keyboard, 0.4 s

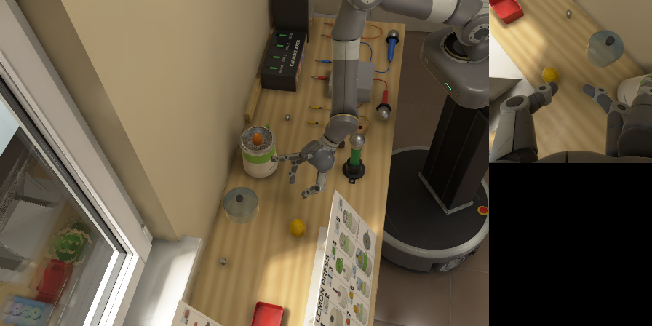R 29 1444 900, -52 79 -33, -56 -2 83, 45, tips 0 -35 176, 30 125 157, 0 33 178, -30 125 157. Base. Camera 1595, -9 82 57, 99 11 0

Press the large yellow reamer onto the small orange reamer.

> a9 f46 s66 q9
